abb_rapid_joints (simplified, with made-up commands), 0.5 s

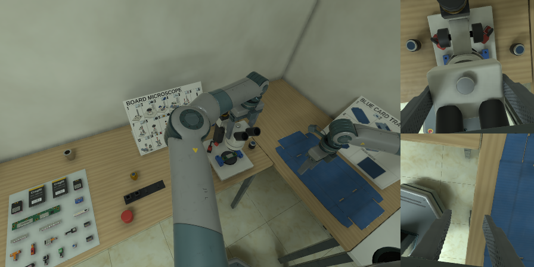R joints 80 69 -84 128 -95 90 -131, 459 -358 171, 0 0 -100, 17 -98 0, 53. L joints 100 -2 -101 64 104 -84 75, 671 -103 248, 0 0 -100, 18 -98 0, 104. Torso joints 752. Base. Camera 190 273 909, 59 -24 -77, -28 -96 8
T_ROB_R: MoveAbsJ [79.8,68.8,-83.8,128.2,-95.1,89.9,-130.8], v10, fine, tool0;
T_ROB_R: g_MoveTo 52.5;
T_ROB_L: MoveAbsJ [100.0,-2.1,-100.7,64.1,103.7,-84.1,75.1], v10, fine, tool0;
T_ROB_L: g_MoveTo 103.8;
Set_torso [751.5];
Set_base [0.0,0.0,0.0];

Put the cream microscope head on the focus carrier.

T_ROB_L: MoveAbsJ [99.9,-2.2,-100.6,64.0,103.6,-84.1,75.1], v10, fine, tool0;
T_ROB_L: g_MoveTo 115.8;
